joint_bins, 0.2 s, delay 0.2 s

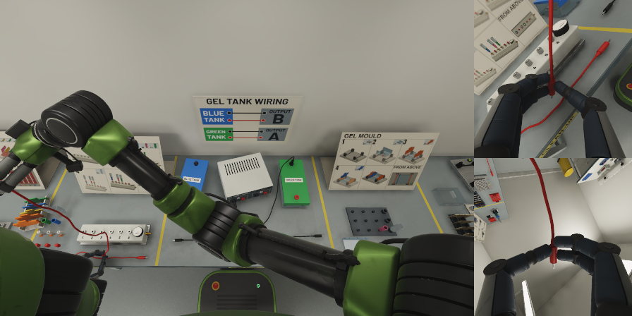R joints -61 45 92 21 -79 -101, 282 469 1459, -57 75 -33, -81 -45 38, 3, tips 0 -10 127, 12 9 130, -12 11 131. L joints 88 18 47 13 -109 -79, 228 533 907, 77 -41 -48, -63 -59 -50, 5, tips 0 10 144, 12 -12 146, -12 -12 146. Torso joints 836. Base. Head 0 57. Camera 102 6 1828, 54 0 -84, 0 -100 0

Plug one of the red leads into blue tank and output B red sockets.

139 125 143 122 112 116 0 128 128 128 128 128 128 128 128 128 133 121 140 149 129 130 0 128 128 128 128 128 128 128 128 128 128 128 128 128 128 128
